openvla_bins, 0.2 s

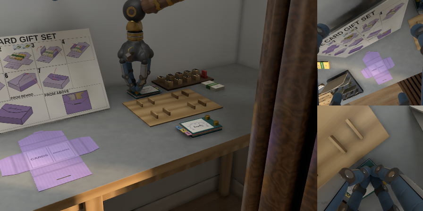R -85 -76 1228, 0 92 40, -59 -32 74, 3, tips 0 -10 181, 11 1 181, 0 13 181, -12 0 181. L -362 -331 919, 0 90 44, 67 -33 66, 195, tips 0 110 179, 110 0 179, 0 -110 179, -110 0 179. Camera 470, 0 -92 -40

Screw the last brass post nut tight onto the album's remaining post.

128 131 129 128 144 135 0 128 134 124 119 128 122 128 120 123 136 128 123 128 128 128 128 128 128 255 128 128 128 128 128 128 128 128 128 128 128 128
